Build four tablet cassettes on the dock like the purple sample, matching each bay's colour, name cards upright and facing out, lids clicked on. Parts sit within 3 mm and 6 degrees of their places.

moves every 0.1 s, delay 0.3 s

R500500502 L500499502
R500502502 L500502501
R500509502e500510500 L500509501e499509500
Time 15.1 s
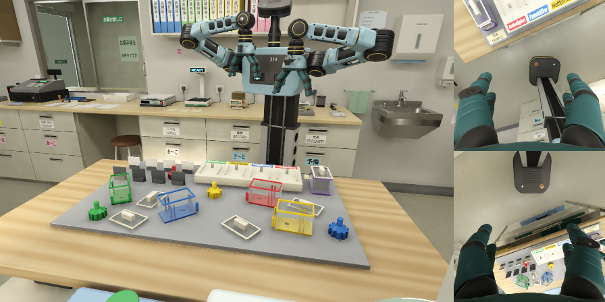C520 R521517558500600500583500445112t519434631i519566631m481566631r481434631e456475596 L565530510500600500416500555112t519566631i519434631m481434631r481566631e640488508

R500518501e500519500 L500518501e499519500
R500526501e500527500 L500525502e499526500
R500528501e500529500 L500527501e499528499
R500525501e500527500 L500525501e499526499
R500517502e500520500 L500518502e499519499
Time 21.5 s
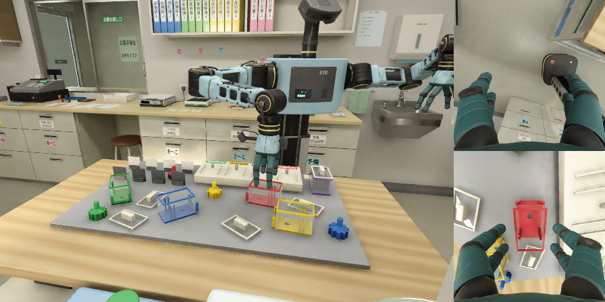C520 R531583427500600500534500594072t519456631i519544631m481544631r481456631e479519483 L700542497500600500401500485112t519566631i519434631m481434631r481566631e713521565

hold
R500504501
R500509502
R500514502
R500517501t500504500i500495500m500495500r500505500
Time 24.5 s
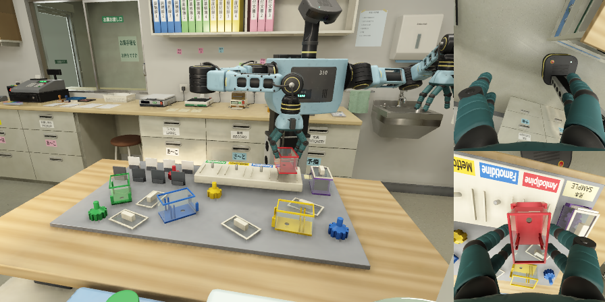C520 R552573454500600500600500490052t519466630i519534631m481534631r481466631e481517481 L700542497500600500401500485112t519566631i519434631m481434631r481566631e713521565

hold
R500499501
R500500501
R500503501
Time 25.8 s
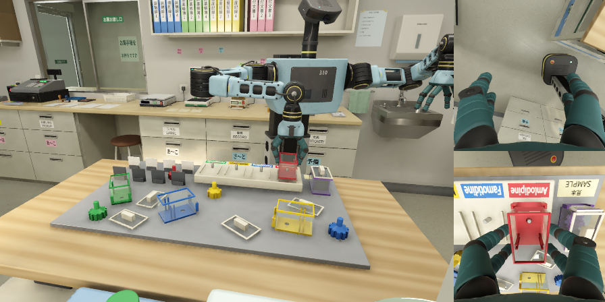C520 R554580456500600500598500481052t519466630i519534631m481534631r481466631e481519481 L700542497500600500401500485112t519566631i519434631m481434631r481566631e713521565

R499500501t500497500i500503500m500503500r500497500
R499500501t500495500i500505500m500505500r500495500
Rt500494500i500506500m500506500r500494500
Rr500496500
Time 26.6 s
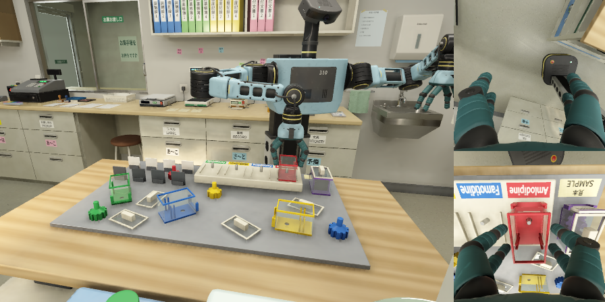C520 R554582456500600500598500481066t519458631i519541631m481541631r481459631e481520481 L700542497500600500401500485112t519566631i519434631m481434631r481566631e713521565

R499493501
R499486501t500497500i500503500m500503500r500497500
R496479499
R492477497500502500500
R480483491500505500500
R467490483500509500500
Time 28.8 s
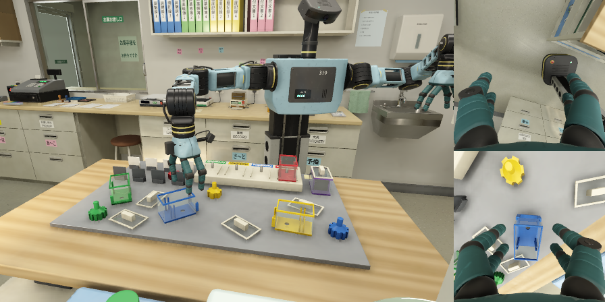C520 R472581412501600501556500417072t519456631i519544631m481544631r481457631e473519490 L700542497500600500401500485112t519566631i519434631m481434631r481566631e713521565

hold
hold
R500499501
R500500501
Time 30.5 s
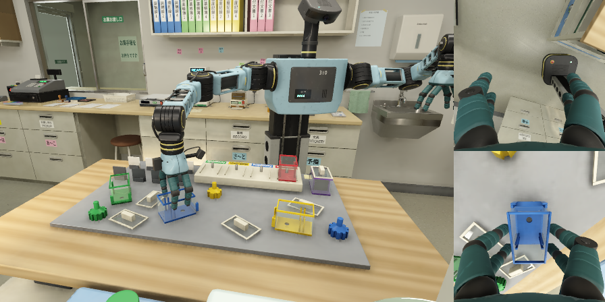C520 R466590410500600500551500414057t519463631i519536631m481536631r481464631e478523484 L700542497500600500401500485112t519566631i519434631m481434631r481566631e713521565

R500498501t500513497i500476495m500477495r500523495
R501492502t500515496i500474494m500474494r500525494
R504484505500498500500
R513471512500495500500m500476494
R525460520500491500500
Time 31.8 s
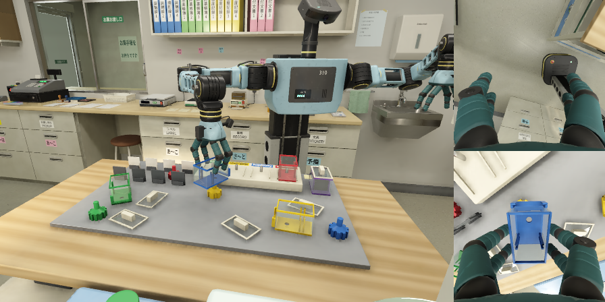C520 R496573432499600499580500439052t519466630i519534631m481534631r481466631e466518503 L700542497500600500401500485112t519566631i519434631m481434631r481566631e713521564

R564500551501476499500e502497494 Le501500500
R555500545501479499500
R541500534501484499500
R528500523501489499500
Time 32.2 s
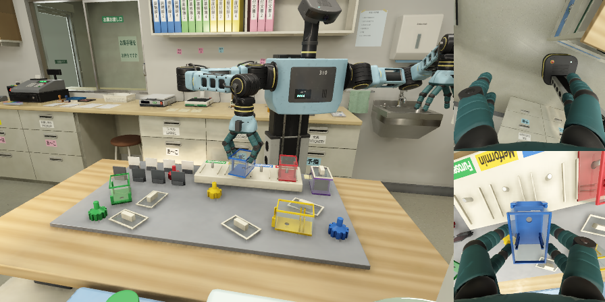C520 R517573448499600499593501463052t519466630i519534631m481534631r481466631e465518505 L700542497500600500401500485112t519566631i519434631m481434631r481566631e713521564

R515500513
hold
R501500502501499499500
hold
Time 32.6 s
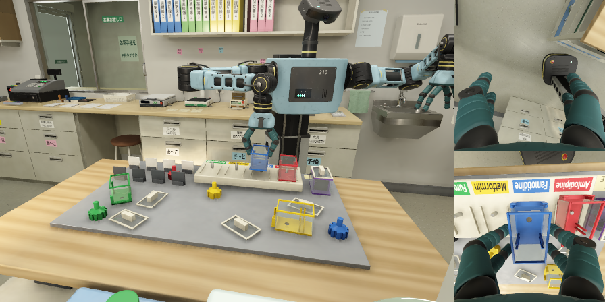C520 R530574459499600499598501480052t519466630i519534631m481534631r481466631e467517502 L700542497500600500401500485112t519566631i519434631m481434631r481566631e713521564

hold
R500502501500500499500
R499506501499500499500
R499512502
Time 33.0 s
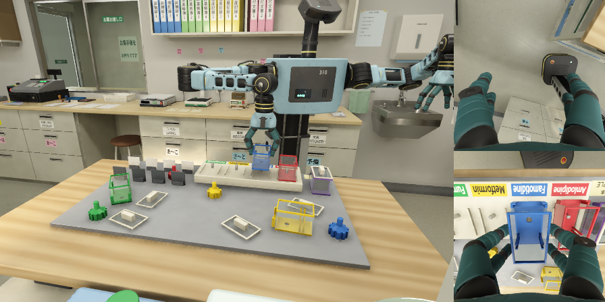C520 R531574460500600500598500481052t519466630i519534631m481534631r481466631e467517501 L700542497500600500401500485112t519566631i519434631m481434631r481566631e713521564

R499515501
R500516501
R500514501
R500510501
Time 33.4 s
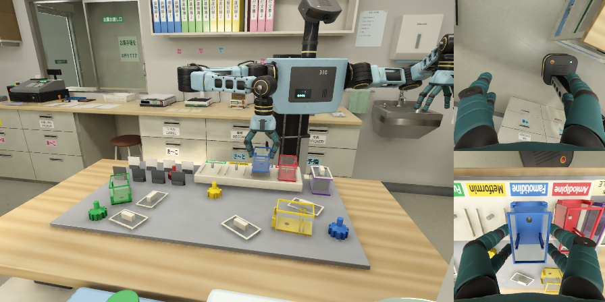C520 R531576460501600500598499481052t519466630i519534631m481534631r481466631e467518502 L700542497500600500401500485112t519566631i519434631m481434631r481566631e713521564

R499507501t500510498i500481496m500481496r500518496
Rt500504500i500494499m500494499r500506499
Rt500499500i500501500m500501500r500499500
R500500501t500497500i500503500m500503500r500497500
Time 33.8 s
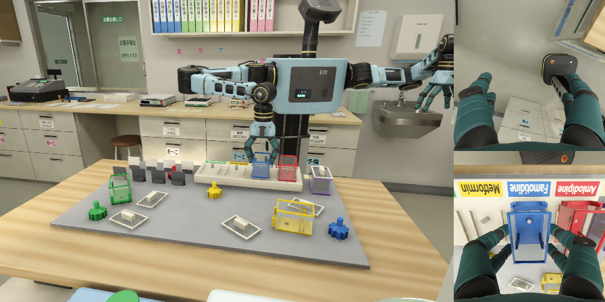C520 R531581460501600500598499482052t519466630i519534631m481534631r481466631e467519501 L700542497500600500401500485112t519566631i519434631m481434631r481566631e713521564

Rt500495500i500505500m500505500r500495500
Rt500494500i500506500m500506500r500494500
Ri500505500m500504500
Rt500498500i500502500r500497500
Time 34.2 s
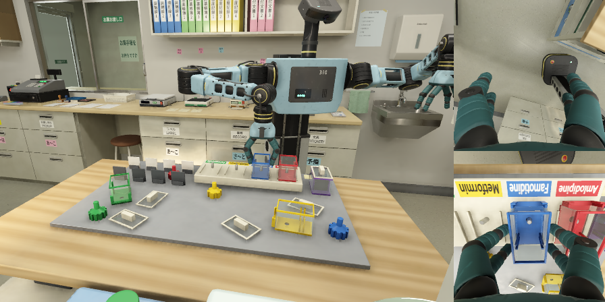C520 R531582460501600499598499481058t519463630i519537631m481537631r481463631e467519501 L700542497500600500401500485112t519566631i519434631m481434631r481566631e713521564

Rr500499500
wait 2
R499493501
R499486501t500497501i500503500m500503500r500497500
R500479498499502500500
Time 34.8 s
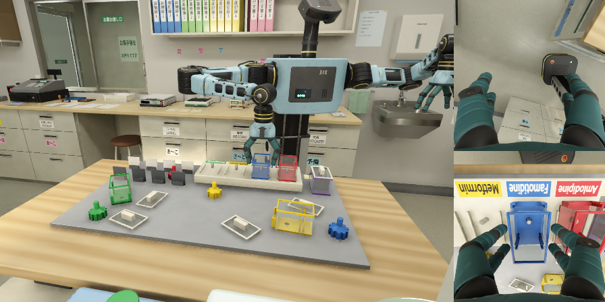C520 R531582460501600499598499482066t519459631i519541631m481541631r481459631e467519501 L700542497500600500401500485112t519566631i519434631m481434631r481566631e713521564

R502476493500506500500m500503500
R505481480500515500500
R507489466500526500500
R511496448500539500500e522496462 Le501500500
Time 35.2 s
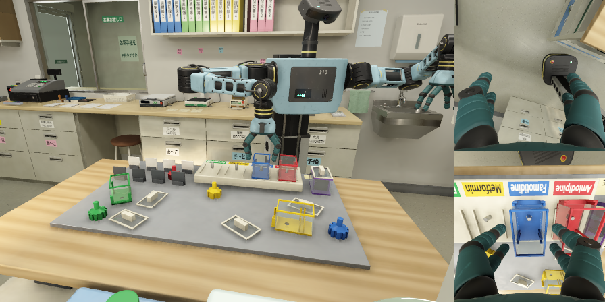C520 R531577459501600499598499480071t519456631i519543631m481543631r481457631e467519502 L700542497500600500401500485112t519566631i519434631m481434631r481566631e713521564

R514499435500549500500
R516500425500556500500
R518501421499559500500
R518507420499560500500
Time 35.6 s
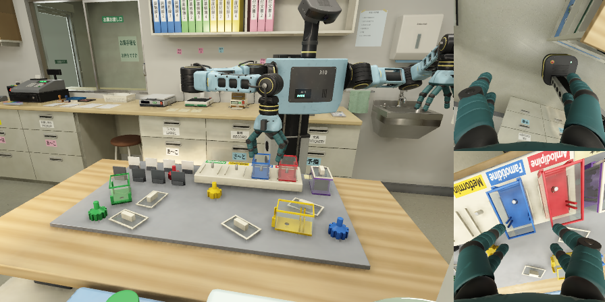C520 R535573443500600500582500442072t519456631i519544631m481544631r481456631e474517489 L700542497500600500401500485112t519566631i519434631m481434631r481566631e713521564

R518513421499560500500e557504457
R516519427499555500500e559507464
R513521437498548500500e559507469
R509518453498536500500
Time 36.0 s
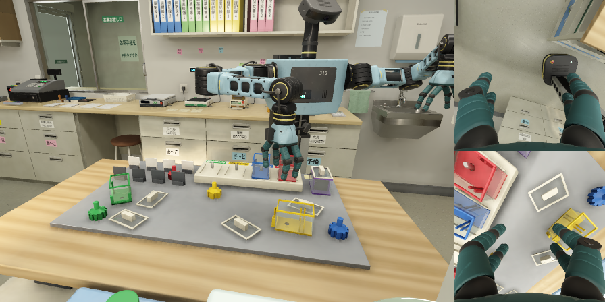C520 R540575419500600501533501406072t519456631i519544631m481544631r481456631e486518476 L700542497500600500401500485112t519566631i519434631m481434631r481566631e713521565

R506513469497524501500
R503507484498513500500
hold
hold
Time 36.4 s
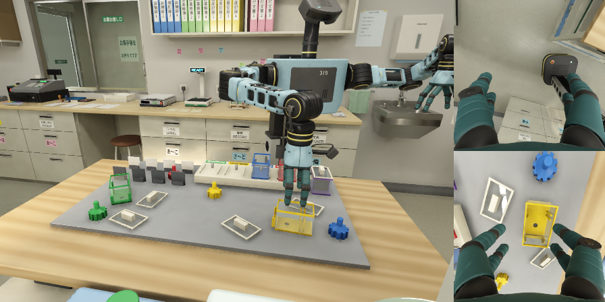C520 R545581398500600502480502402072t519456631i519544631m481544631r481456631e506520465 L700542497500600500401500485112t519566631i519434631m481434631r481566631e713521565

hold
hold
hold
R499504501
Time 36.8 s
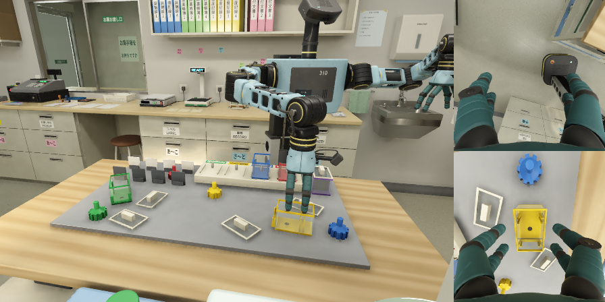C520 R546583395501600501472501404072t519456631i519544631m481544631r481456631e511521463 L700542497500600500401500485112t519566631i519434631m481434631r481566631e713521565

R499509501
R498515501
R498518501t500504500i500495500m500495500r500505500
R499517501
R499512501r500505500
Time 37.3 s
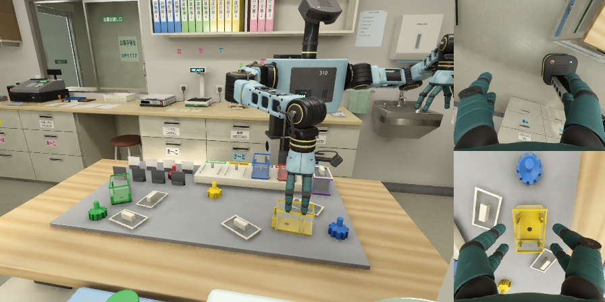C520 R546584395500600500472500404072t519456631i519544631m481544631r481456631e511521463 L700542497500600500401500485112t519566631i519434631m481434631r481566631e713521565

R499507501t500504500i500495500m500495500r500505500
Rt500504500i500495500m500495500r500505500
Rt500504500i500495500m500495500r500505500
Rt500505500i500495500m500495500r500505500
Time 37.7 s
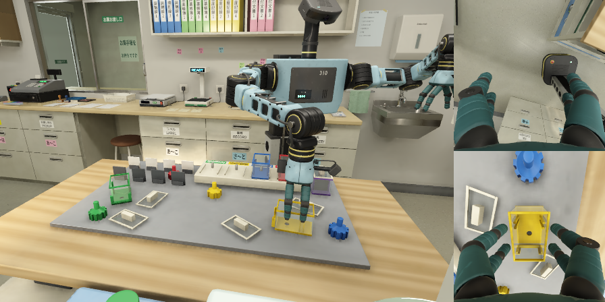C520 R546590395500600500472500404065t519459631i519540631m481540631r481460631e512524463 L700542497500600500401500485112t519566631i519434631m481434631r481566631e713521565

Rt500505500i500495500m500495500r500501500
Rt500500499i500499500m500499500
Rt500505499i500490499m500490499r500510499
Rt500512498i500481497m500481497r500520497
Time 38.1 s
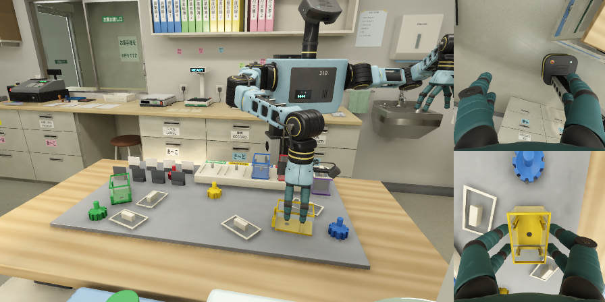C520 R546590395500600500472500404056t519463631i519536631m481536631r481464631e512525463 L700542497500600500401500485112t519566631i519434631m481434631r481566631e713521565

Rt500517497i500475494m500475494r500526494
R499499502
Rt500515497
hold
hold
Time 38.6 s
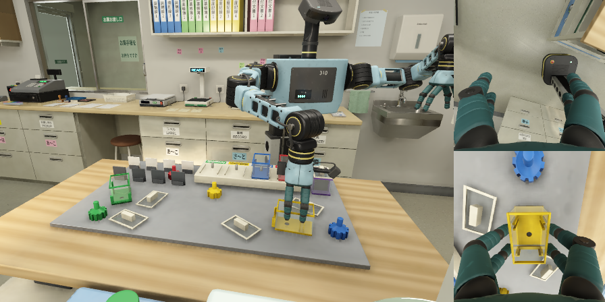C520 R546590395500600500472500404052t519465631i519534631m481534631r481465631e512525463 L700542497500600500401500485112t519566631i519434631m481434631r481566631e713521565

R498493503499501500500
R496485505499503500500
R491471515500509500500
R486459527500516500500
R477449544500526500500e448477523 Le500499498
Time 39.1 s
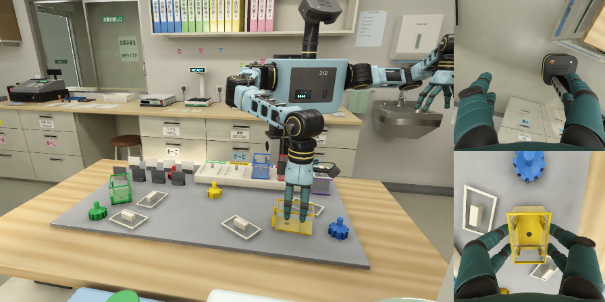C520 R545590395500600500472500404052t519466631i519534631m481534631r481466631e511524464 L700542497500600500401500485112t519566631i519434631m481434631r481566631e713521565

R469446558500534500500e439476534
R463452569501541500500 Le501497501
R460464575501545499500
R459478577502547499500
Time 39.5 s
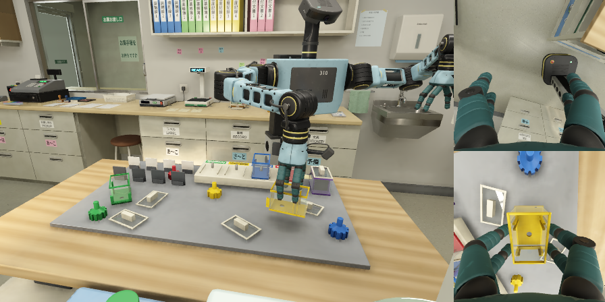C520 R540575405500600499452499412052t519466631i519534631m481534631r481466631e493517471 L700542497500600500401500485112t519566631i519434631m481434631r481566631e712521565

R459489578502547499500
R460496578502547500500
R461500576502546500500
R465502569502542500500
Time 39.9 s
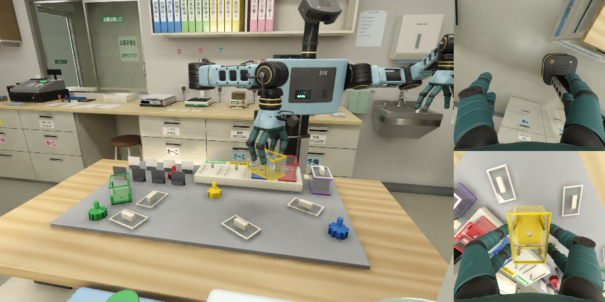C520 R529564427500600498418499443052t519466631i519534631m481534631r481466631e477514485 L700542497500600500401500485112t519566631i519434631m481434631r481566631e712521565

R470506559502536500500
R478515543502526500500
R486524528502517500500
R493526515501509500500
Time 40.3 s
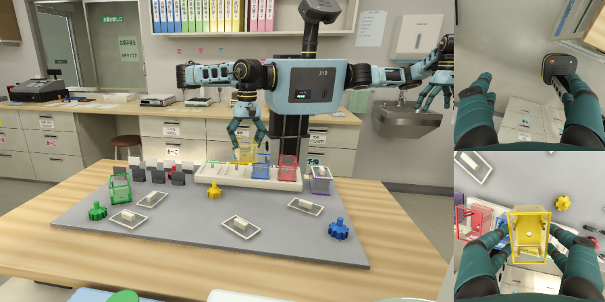C520 R515563452500600498400500493052t519466631i519534631m481534631r481466631e464517510 L700542497500600500401500485112t519566631i519434631m481434631r481566631e713520565

R497522507
R499513503
R499506501
hold
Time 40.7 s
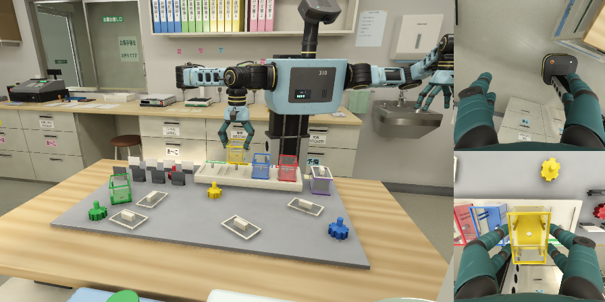C520 R509570464500600499402500518052t519466631i519534631m481534631r481466631e461518524 L700542497500600500401500485112t519566631i519434631m481434631r481566631e713520565

hold
hold
R500502501
R500506500501500500500
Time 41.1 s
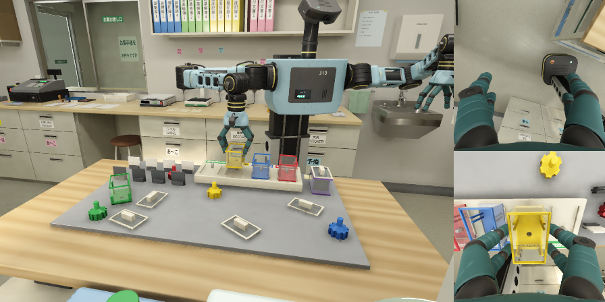C520 R509574464500600499402500519052t519466631i519534631m481534631r481466631e461518524 L700542497500600500401500485112t519566631i519434631m481434631r481566631e713520565

R500511500
R500514500
R500515501
R500514501
R500510501
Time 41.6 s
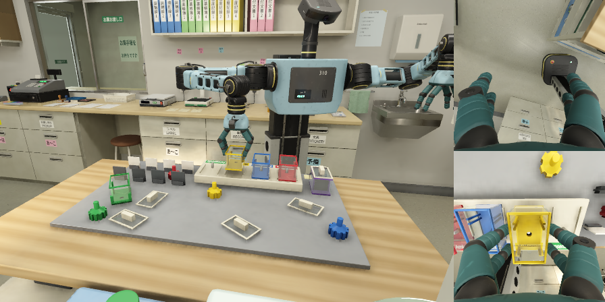C520 R509577464500600500402500519052t519466631i519534631m481534631r481466631e461518523 L700542497500600500401500485112t519566631i519434631m481434631r481566631e713520565

R500507501t500511499i500482496m500482496r500519497
R500504501t500504499i500494499m500494499r500506499
Rt500499500i500501500m500501500r500499500
Rt500497500i500503500m500503500r500497500
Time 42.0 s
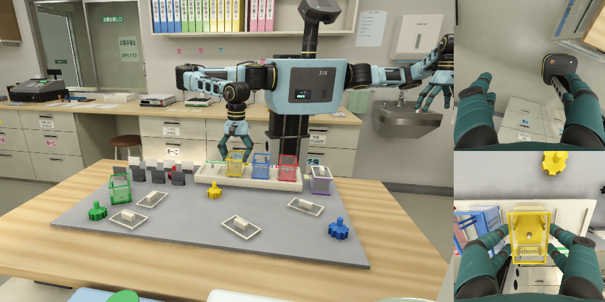C520 R509581464500600500402500519052t519466631i519534631m481534631r481466631e461518523 L700542497500600500401500485112t519566631i519434631m481434631r481566631e713520565

Rt500495500i500505500m500505500r500495500
Rt500494500i500506500m500506500r500494500
Rt500496500r500496500
Ri500503500m500503500
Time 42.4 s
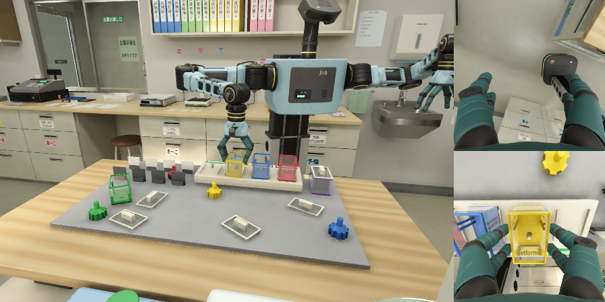C520 R509582464500600500402500519057t519463631i519536631m481536631r481463631e461518523 L700542497500600500401500485112t519566631i519434631m481434631r481566631e713520565

Ri500501500m500501500
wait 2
R500493501
R499485501t500506500i500494500m500494500r500506500
R495477502500497500500t500513500i500488500m500488500r500512500
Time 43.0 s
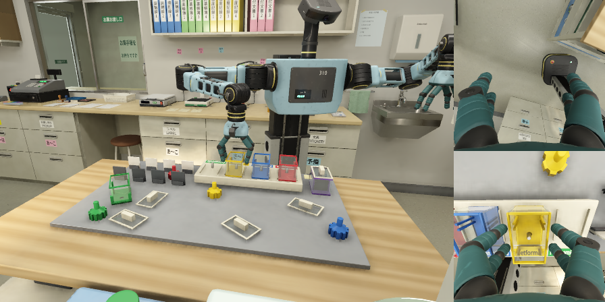C520 R509582464500600500402500519066t519459631i519541631m481541631r481459631e461518523 L700542497500600500401500485112t519566631i519434631m481434631r481566631e713520565

R489475502502493500500r500512500
R473481503506483500500t500512500i500488500m500488500r500512500e499503511 Le499500500
R456490504510472500500t500512500i500488500m500488500r500512500
R436498506514460501500t500505500i500494500m500494500r500506500
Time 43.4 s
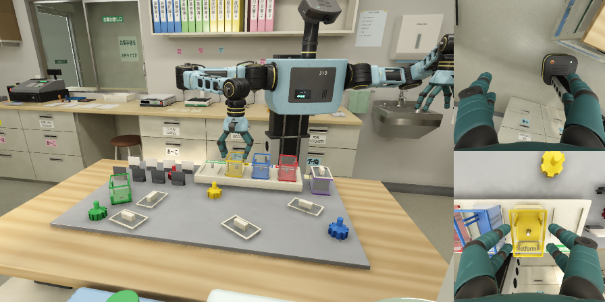C520 R508577464500600500401500517052t519466631i519535631m481535631r481465631e461518524 L700542497500600500401500485112t519566631i519434631m481434631r481566631e713520565

R422504508517451504500t500504499i500492498m500492498r500508498
R414512509518445507500t500504500i500495500m500495500r500504500
R412519510518443510500t500504499i500493498m500493498r500507498
R418524510515446512500t500509498i500486496m500486496r500513496e500499508 Le499500500
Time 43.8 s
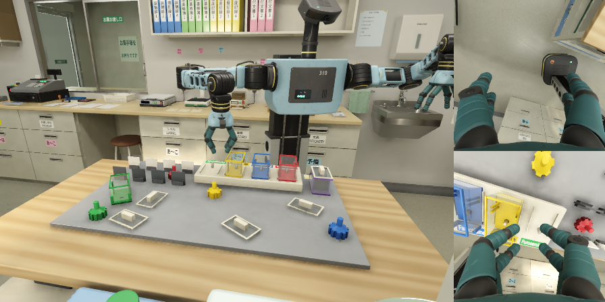C520 R492573466497599512402500482030t519478631i519524631m481524631r481476631e461518528 L700542497500600500401500485112t519566631i519434631m481434631r481566631e713520565

R427525510512452513500t500501500i500497500m500497500r500502500e500499511
R445521508508464512500t500505499i500491498m500491498r500508498e500499511
R462515506505475509500t500497502i500506503m500506503r500495503
R479508503502486506500i500505502m500505502
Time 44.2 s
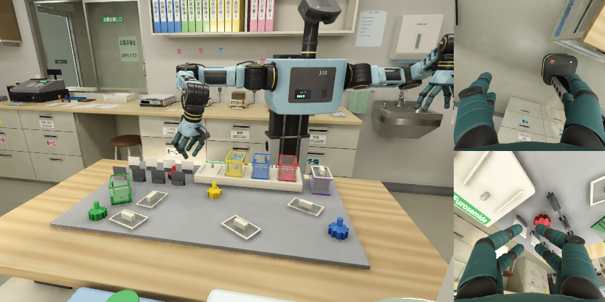C520 R460581469473594522438501422012t519485629i519513629m481513629r481487628e461518531 L700542497500600500401500485112t519566631i519434631m481434631r481566631e713520565

hold
hold
hold
hold
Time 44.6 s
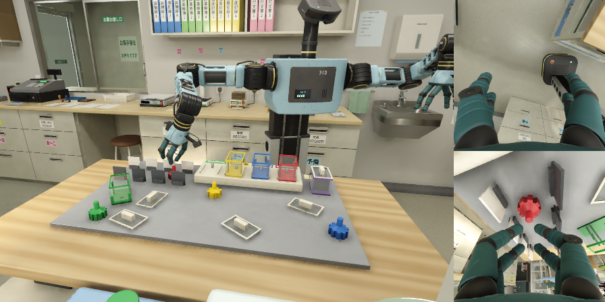C520 R450585470461590519456500410018t519482631i519516631m481516631r481484631e461517533 L700542497500600500401500485112t519566631i519434631m481434631r481566631e713520565

hold
hold
R501500501
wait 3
R501503501500503500500
R501507502500505500500
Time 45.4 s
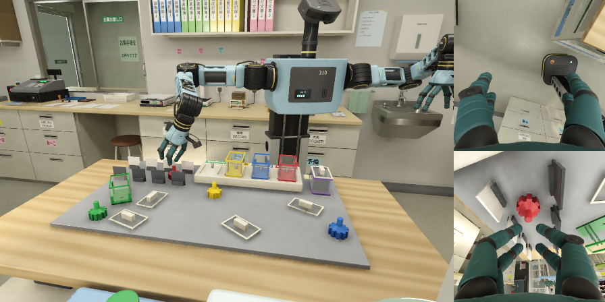C520 R449585470460590519457500410020t519482631i519518631m481518631r481482631e461517533 L700542497500600500401500485112t519566631i519434631m481434631r481566631e713520565

R501512502500506500500
R501514502t500505500i500495500m500495500r500505500
R501512502
R501509501500501500500t500506500i500495500m500494500r500506500
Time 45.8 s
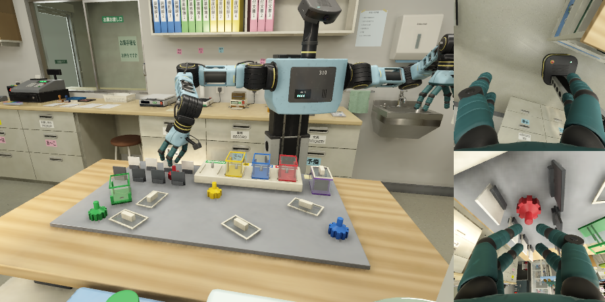C520 R450586470461590520454500411020t519482631i519518631m481518631r481482631e461517533 L700542497500600500401500485112t519566631i519434631m481434631r481566631e713520565

R500505501t500506500i500495500m500494500r500506500
Rt500501500i500499500m500494500r500505500
Rm500494500r500506500
Rm500494500r500506500
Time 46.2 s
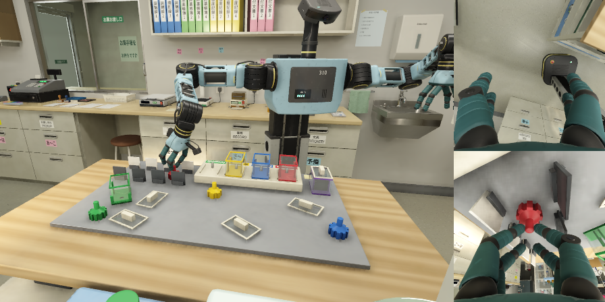C520 R450590471461590522451500413011t519487631i519514631m481513631r481487631e461517531 L700542497500600500401500485112t519566631i519434631m481434631r481566631e713520565

Rt500502499i500497499m500497499r500504499
Rt500506498i500491497m500494497r500505497
Rt500510496i500485494m500489494r500511494
Rt500512495i500482492m500485492r500514492
